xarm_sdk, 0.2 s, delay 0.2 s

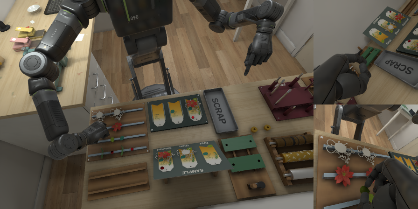R 448 -340 43, -3 2 -100, -71 70 3, 3, tips 17 33 106, 18 59 108, 6 43 69, -10 41 60, -22 40 55. L 392 383 163, 23 -16 -96, -80 54 -28, 0, tips 33 -78 94, 29 -110 122, 6 -40 64, -10 -38 59, -22 -38 55. Base. Camera 786 -104 747, -50 6 -86, 28 96 -9
right.set_servo_cartesian([448.1, -339.6, 42.9, 178.1, -0.2, -134.8])
right.set_gripper_position(28)
right.move_thumb(17.5, 33.0, 106.1)
right.move_index(18.2, 59.1, 107.9)
right.move_middle(6.3, 43.2, 68.6)
right.move_ring(-10.4, 40.8, 60.5)
right.move_little(-21.7, 39.7, 55.1)
left.set_servo_cartesian([391.7, 382.8, 162.6, -164.0, -0.2, -124.1])
left.set_gripper_position(0)
left.move_thumb(32.9, -77.6, 94.1)
left.move_index(29.0, -109.8, 121.5)
left.move_middle(5.7, -39.9, 64.1)
left.move_ring(-9.8, -38.1, 58.9)
left.move_little(-21.9, -37.6, 54.8)
base.move(0.0, 0.0, 0.0)

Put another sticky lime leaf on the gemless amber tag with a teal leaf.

right.set_servo_cartesian([430.7, -244.4, 46.5, 178.4, -0.1, -164.8])
right.set_gripper_position(8)
right.move_thumb(17.5, 33.8, 105.3)
right.move_index(18.8, 57.5, 106.3)
right.move_middle(6.2, 43.3, 69.4)
right.move_ring(-10.5, 40.9, 60.2)
right.move_little(-21.0, 39.5, 55.9)
left.set_servo_cartesian([391.8, 382.9, 162.5, -164.0, -0.2, -124.1])
left.move_index(29.2, -109.4, 121.2)
left.move_middle(5.8, -39.9, 64.4)
left.move_little(-21.7, -37.7, 54.9)
